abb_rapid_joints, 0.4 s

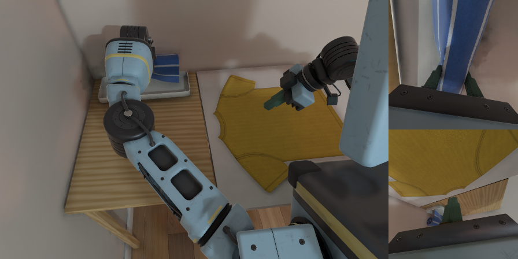R joints 126 13 -71 104 83 -79 15, 480 96 143, 18 50 -85, -96 26 -6, 0. L joints 136 44 -99 48 -86 58 96, 776 466 100, 58 0 -82, 82 0 58, 50. Torso joints 254. Base. Camera 68 358 612, 59 -6 -80, -10 -99 0
T_ROB_R: MoveAbsJ [126.4,13.0,-71.1,103.9,83.1,-78.5,15.0], vmax, fine, tool0;
T_ROB_R: g_MoveTo 0.0;
T_ROB_L: MoveAbsJ [136.2,43.6,-99.2,48.5,-86.3,58.0,95.5], vmax, fine, tool0;
T_ROB_L: g_MoveTo 50.1;
Set_torso [253.9];
Set_base [0.0,0.0,0.0];

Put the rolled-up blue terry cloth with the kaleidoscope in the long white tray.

T_ROB_R: g_MoveTo 0.4;
T_ROB_L: MoveAbsJ [136.2,43.6,-99.3,48.5,-86.3,58.0,95.6], vmax, fine, tool0;
T_ROB_L: g_MoveTo 40.5;
Set_base [-0.1,0.0,0.0];
